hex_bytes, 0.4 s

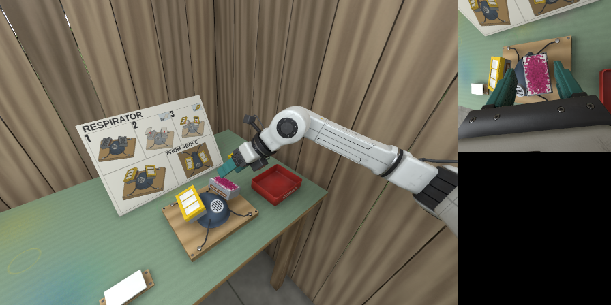R 4 378 449, -62 76 19, 63 34 69, 62. Base. Camera 527, 0 57 82, 100 0 0

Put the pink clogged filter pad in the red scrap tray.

7F68028C58008008006BB800800800
